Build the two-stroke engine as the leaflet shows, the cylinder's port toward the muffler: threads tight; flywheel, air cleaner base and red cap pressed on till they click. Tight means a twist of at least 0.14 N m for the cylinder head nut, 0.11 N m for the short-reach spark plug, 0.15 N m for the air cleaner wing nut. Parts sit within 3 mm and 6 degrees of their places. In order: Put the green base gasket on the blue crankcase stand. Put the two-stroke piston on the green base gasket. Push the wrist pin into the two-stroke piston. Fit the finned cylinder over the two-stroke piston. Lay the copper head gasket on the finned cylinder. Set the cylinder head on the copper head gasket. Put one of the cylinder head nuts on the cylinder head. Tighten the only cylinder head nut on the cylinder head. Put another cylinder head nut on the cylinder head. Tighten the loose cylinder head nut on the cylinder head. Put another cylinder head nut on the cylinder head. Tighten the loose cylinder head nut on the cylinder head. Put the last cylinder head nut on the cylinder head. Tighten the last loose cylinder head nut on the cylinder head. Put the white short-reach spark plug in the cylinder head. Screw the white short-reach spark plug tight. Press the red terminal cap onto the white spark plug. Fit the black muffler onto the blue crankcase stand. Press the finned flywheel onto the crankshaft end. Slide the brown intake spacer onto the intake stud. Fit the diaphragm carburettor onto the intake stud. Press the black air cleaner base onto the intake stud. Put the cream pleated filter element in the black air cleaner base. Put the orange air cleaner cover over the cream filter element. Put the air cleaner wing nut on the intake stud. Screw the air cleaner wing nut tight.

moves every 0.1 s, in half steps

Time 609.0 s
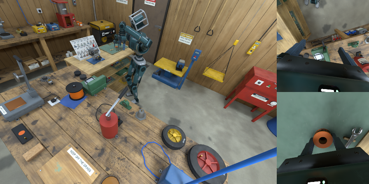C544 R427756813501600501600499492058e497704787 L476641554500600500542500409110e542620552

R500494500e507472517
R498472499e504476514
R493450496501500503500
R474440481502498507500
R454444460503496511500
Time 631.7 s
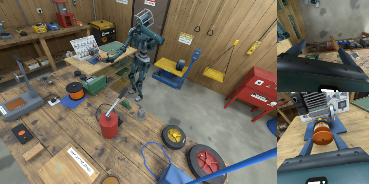C544 R392742656424534556559499581067e468707690 L515641571500600500557500418110e581620581

R494500506
R492500506
R492500504
R492500504
R494500505
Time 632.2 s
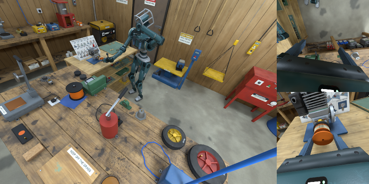C544 R390742657424534556559499581067e467707691 L515641571500600500557500418110e581620581

hold
R500500500502500501500
hold
hold
R500500500
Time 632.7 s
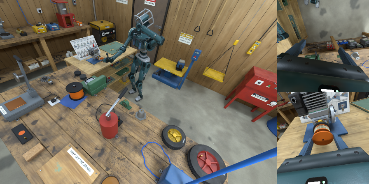C544 R390742658424533556559498581067e467707691 L515641571500600500557500418110e581620581

R492500506
R484500512
R484500512
R489500509
hold
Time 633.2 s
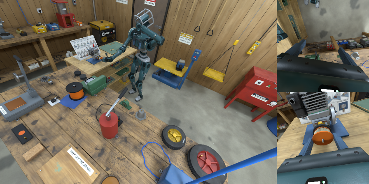C544 R386742660424533556559498581067e466707692 L515641571500600500557500418110e581620581

R497500503
hold
hold
R500500500500500500515
hold
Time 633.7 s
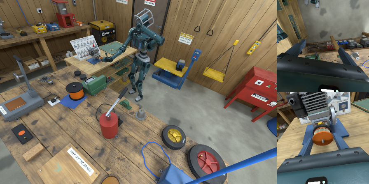C544 R386742660424533556559498581074e466707692 L515641571500600500557500418110e581620581

hold
hold
hold
hold
R524500483
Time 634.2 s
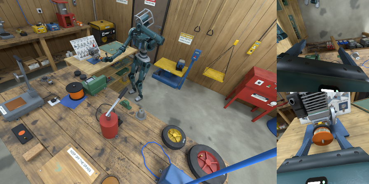C544 R387742660424533556559498581082e466707692 L515641571500600500557500418110e581620581

R548500467497502501500
R563498472492504506500
R564498489486506510500
R558500522478510516500
R550498554471512520472
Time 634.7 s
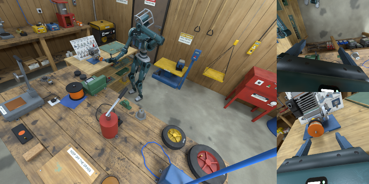C544 R403742658424534556563515577082e474714694 L515641571500600500557500418110e581620581

R540500586462518528500
R531502608450524539500
R522504618442526545500
R514504616439528546500e551548591
R505504611438530545500e551534577
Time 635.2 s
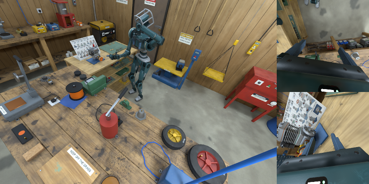C544 R409743687424534555561568541054e486732719 L515641572500600500557500418110e581620581

R501504605437530547500
R498504600439528548500
R497504597439528546500
R495504595438528545500
R495504591438528545500
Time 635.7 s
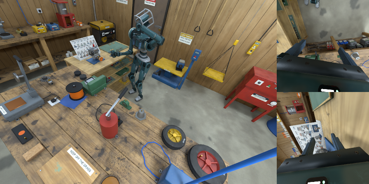C544 R409744713424534556526594479054e497737738 L515641571500600500557500418110e581620581

R493504590438528545500
R490504591438528545500
R490504593436530545500
R490504593436530545500
R487504594435530540500
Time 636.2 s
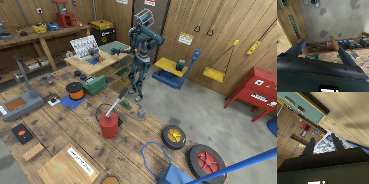C544 R406745739425535556478566429054e506737750 L515641571500600500557500418110e581620581

R486504596432532535500
R483504600432536531500e514498517
R483506601431538525500
R481506607433540521500
R480504615434542515500
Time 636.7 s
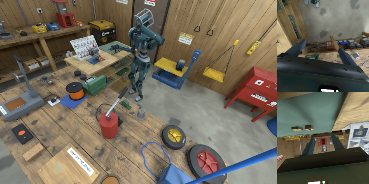C544 R401746767434552554439505421054e509736753 L515641571500600500557500418110e581620581

R479504619439544508500e450500505
R477504621446542500500e428496515
R474502622456534488500e413488531
R472502621467520477500e404478552
R472500621475510471500e404464566
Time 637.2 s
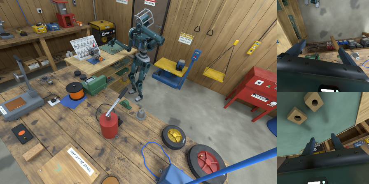C544 R395747800456578545417484446054e489734760 L515641571500600500557500418110e581620581

R473498619480508469500
R471494619482506469500
R467492619483506474500
R466494613486504479500
R468496603491502482500
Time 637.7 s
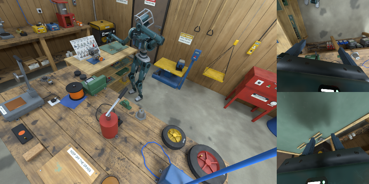C544 R386746831479592532412496452054e464716778 L515641571500600500557500418110e581620581

R474502582493502487500
R481508559496502492500
R489510534
R496506513503500499500
hold
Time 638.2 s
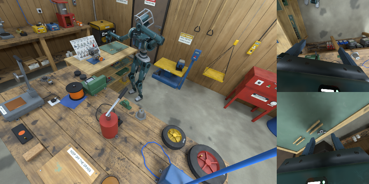C544 R383747842484594530412500453054e455702785 L515641571500600500557500418110e581620581

hold
hold
hold
hold
R500506506501504498500
R501516511501506498494
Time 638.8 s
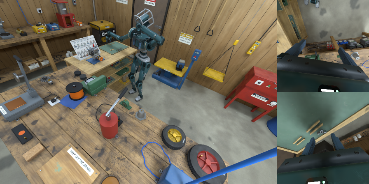C544 R383748842485594531411501455054e454702785 L515641571500600500557500418110e581620581

R502530507
R501542503
R500534500
R498516499
hold
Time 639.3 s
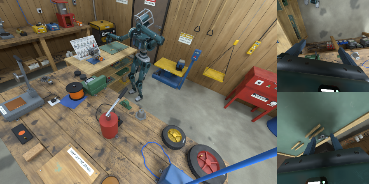C544 R383756843485594531411501455048e453701785 L515641571500600500557500418110e581620581

R500502500
R500502500500500500477
hold
hold
hold
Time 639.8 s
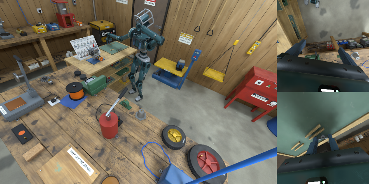C544 R383756843485594531411501455035e453701785 L515641571500600500557500418110e581620581

hold
hold
R500490500
R503480499
R508474494
R519476487
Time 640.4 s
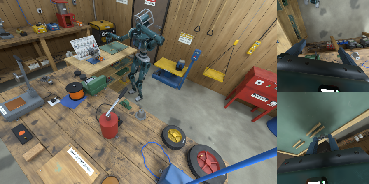C544 R383752842485594531411501455035e454702785 L515641571500600500557500418110e581620581

R532482477
R546490468
R553500464
R553508464
R543518471
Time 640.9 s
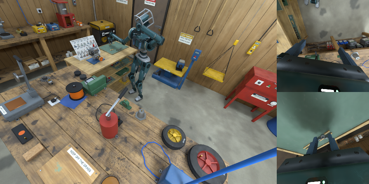C544 R395750834485594531411500455035e467716781 L515641571500600500557500418110e581620581

R529524480
R516522490
R506518495
R501514498
R500510500
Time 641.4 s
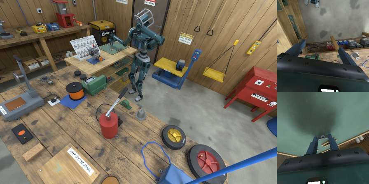C544 R399755831486594531410501456035e471720779 L515641571500600500557500418110e581620581

hold
R500502500500500500511
hold
hold
hold
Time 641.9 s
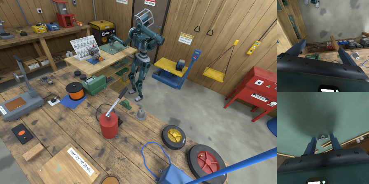C544 R399756832485594531410501456046e471720779 L515641571500600500557500418110e581620581

R500500500498500499500
R500500500491500495500
R500500500483500493500
R499500502476500488500
R499502502473500487500
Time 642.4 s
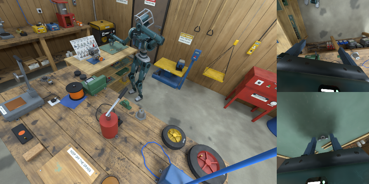C544 R399756832491597520410501456046e467716781 L515641571500600500557500418110e581620581

R499502502473500487500
R502502501474500488500
R503500499482500492500
R501500498489500494500
hold
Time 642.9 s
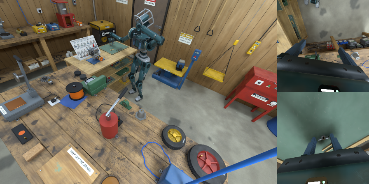C544 R400757832500600501410500456046e459706786 L515641571500600500557500418110e581620581

hold
hold
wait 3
R500500500500500500479
hold
hold
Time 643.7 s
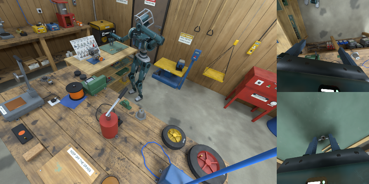C544 R399757831500600500410500456036e459706786 L515641571500600500557500418110e581620581

hold
hold
hold
R500476500
R500450500
R503432499
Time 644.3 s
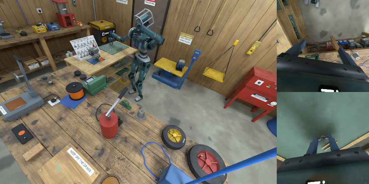C544 R399751831500600501410500456035e459705786 L515641571500600500557500418110e581620581

R505430497
R502440501
R497456503
R495476503
hold
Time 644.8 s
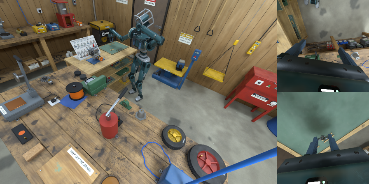C544 R399738832500600500410500456035e457702788 L515641571500600500557500418110e581620581

R500500500
hold
B501501500
B503504500
B506511500
B510520500
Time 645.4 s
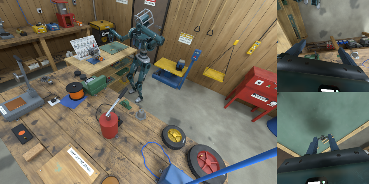C544 R400738828500600500410500456035e457702786 L515641569500600499557500418110e581620579

B514527501
B517530501
B518531500
B517530500
B514526501
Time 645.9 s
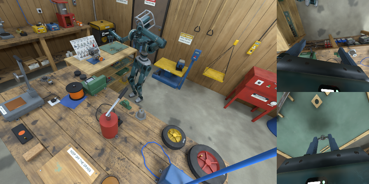C544 R401738809500600500410500456035e459702768 L517641549500600500557500418110e583620561

B511520501
B507512500
hold
hold
hold
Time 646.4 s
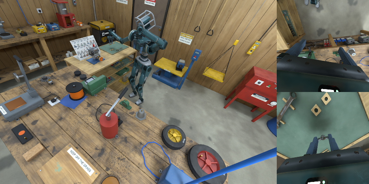C544 R401738805500600500410500455035e459702761 L518641545500600500557500418110e584620554

R500498500
hold
hold
hold
R489502474505490506500
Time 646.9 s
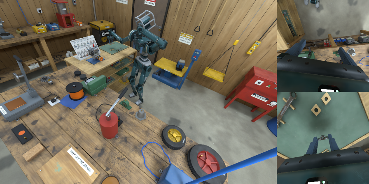C544 R401738804500600501411500455035e459702761 L518641545500600500557500418110e584620555

R479504445513478512500
R477508419525462520500
R481506408534452525500
R485504407540446525500
R490502413545444525500
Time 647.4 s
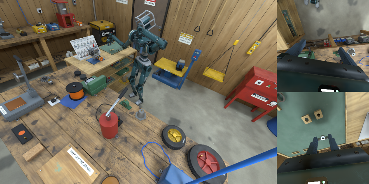C544 R396739782475594524436503423035e471720751 L518641545500600500557500418110e584620555

R494504418550444522500
R496502425553444519500
R497500430557446514500
R499498430560450510500
R500498433562454509500e552494529
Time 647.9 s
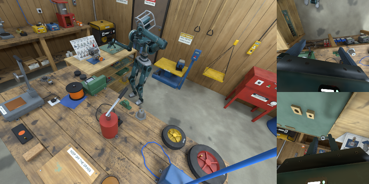C544 R395739763445569548477542412035e492727751 L518641545500600500557500418110e584620555

R502498434565456506500
R501496435566460502500
R502496434570462499500
R504496434571466495500
R506496435573472494500
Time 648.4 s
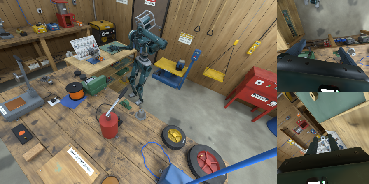C544 R396737744426534558504588452035e496724757 L518641545500600500557500418110e584620555

R506496435574476490500
R506496433576480486500
R510496430574484484500
R510498428576488480500
R510500428574492473500
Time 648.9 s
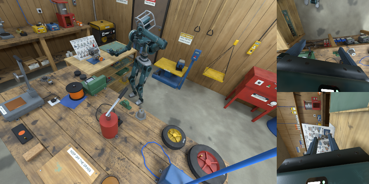C544 R398737725420505559522595522035e488725753 L518641545500600500557500418110e584620555

R509502425571494468500
R509502423567496460500
R512504422566498456500
R512506422565500453500
R511508419565500453500e487520433
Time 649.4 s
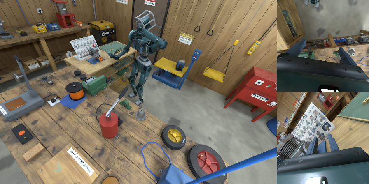C544 R401738704419500559551550570035e480729740 L518641545500600500557500418110e584620555

R509506417565500453500e501522425
R510506415565500453500e509522417
R509506411565500453500e515518412
R509508406565498453500e510512409
R507508399565498453500
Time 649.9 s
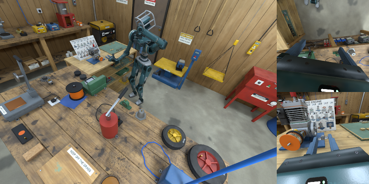C544 R404740680419500559557478579035e482734717 L518641545500600500557500418110e584620555

R504508394562498455500
R499510391557500457500
R492510393552500462500
R478508416539500470500
R467506444527498479500
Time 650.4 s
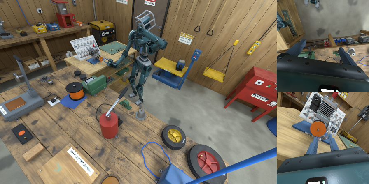C544 R401742654419500559542429556035e476728690 L518641545500600500557500418110e584620555

R463506478516498488500
R465504504509500492500
R477502512
hold
hold
R500500500
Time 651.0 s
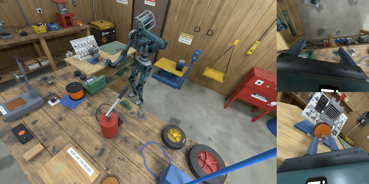C544 R395743654419500559538423552035e473724686 L518641545500600500557500418110e584620555

hold
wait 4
R497500501
R495498503500498500500
R492496506502498501500
R490498505
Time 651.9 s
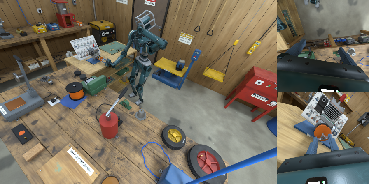C544 R394742655419499558537423552035e472725687 L518641545500600500557500418110e584620555

R490498505
R492498506
R492500506
R492500506
R492500506
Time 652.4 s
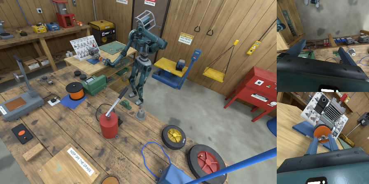C544 R392742656419499558538423552035e471724688 L518641545500600500557500418110e584620555

R492500506
R492500506
R492500506
R494500505
hold
hold
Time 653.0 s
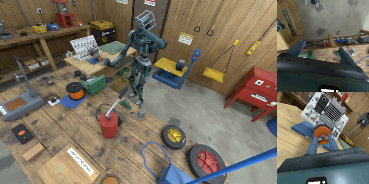C544 R390742657419499558537423552035e470724688 L518641545500600500557500418110e584620554

hold
R497500501469498524500
R499498502437498547500
R499498502416500560500
R499498502408500565500
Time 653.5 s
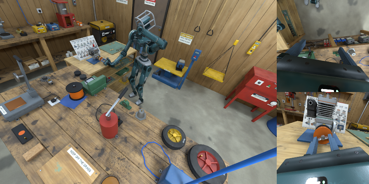C544 R390742657419499558556471578035e471725688 L518641545500600500557500418110e584620555

R499500502408500567500
R497500501408500567500
R497500501413500563500
R497500501424500556500
R497498501438500545500
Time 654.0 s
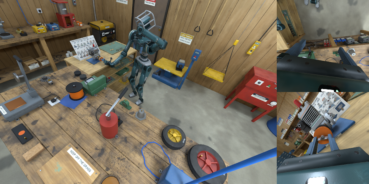C544 R390742657419499559546562564035e472725687 L518641545500600500557500418110e584620555

R497498501453500536500
R497498501473500519500
hold
R497498501499500502500
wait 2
R500500500500500500500
hold
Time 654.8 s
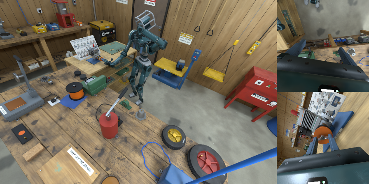C544 R390742657419499559537577552035e473725686 L518641545500600500557500418110e584620555

hold
hold
R500500500500500500510
R500500500500500500509
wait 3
R511500493
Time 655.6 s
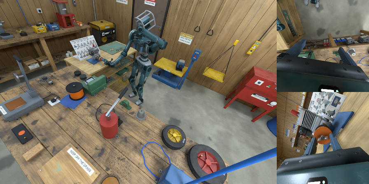C544 R390742657419499559537577552044e473725686 L518641545500600500557500418110e584620555

R521498486503500499500
R520496490522500484500
R512494502546500466460
R505492510562500457460
R505492512565500453460
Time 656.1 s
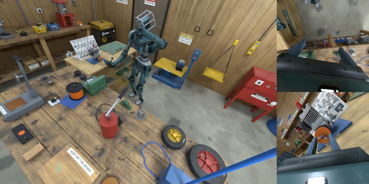C544 R394741656419499559551550570034e475726688 L518641545500600500557500418110e584620554

R505490510563500453466
R505490510560500456500
R502494507543500470500
hold
R494500505
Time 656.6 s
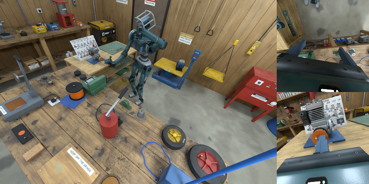C544 R395739658419499559559499581000e474727691 L518641545500600500557500418110e584620555

R489500509
R489500509
R492498506
hold
hold
